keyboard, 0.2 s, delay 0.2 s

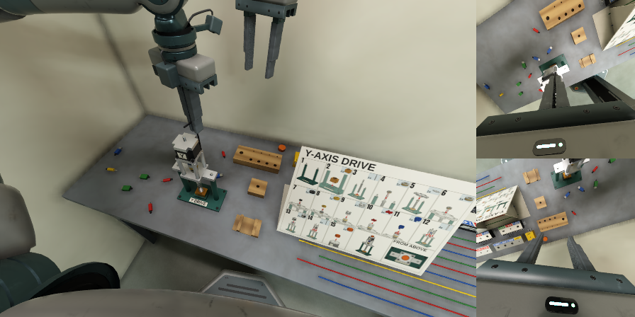R 56 210 490, -1 100 -1, -73 0 69, 60. L -105 288 345, 0 100 0, 81 0 -59, 3. Base. Head 9 50. Camera 1397, 0 77 64, 100 0 0

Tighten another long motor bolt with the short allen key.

L> q25 x3
